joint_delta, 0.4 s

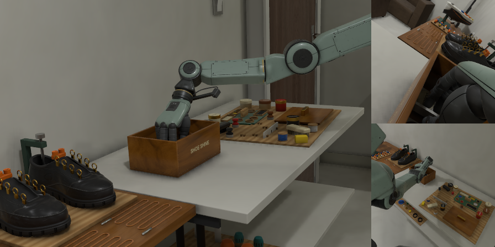R joints -20 63 27 38 -74 -68, 747 386 42, -3 7 -100, 13 99 7, 15, tips 20 39 148, 30 73 150, 8 74 149, -13 49 74. Torso joints 519. Base. Camera 85 1625 481, 44 -87 -24, -90 -44 -5

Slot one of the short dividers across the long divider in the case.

R495443636471478522498t500501500i501499500m500499500r500499506
